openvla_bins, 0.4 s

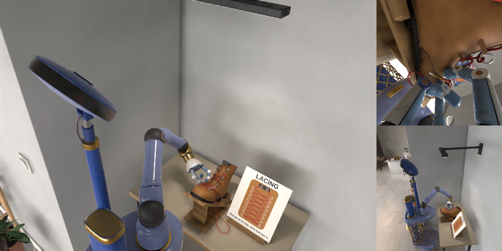R 80 308 1622, 46 78 -42, 35 -59 -73, 25, tips 0 27 99, 15 8 132, -15 9 133. Base. Camera 2174, 2 -82 -57

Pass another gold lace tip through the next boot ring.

128 128 128 128 128 128 35 128 127 127 125 127 129 132 126 129 128 128 128
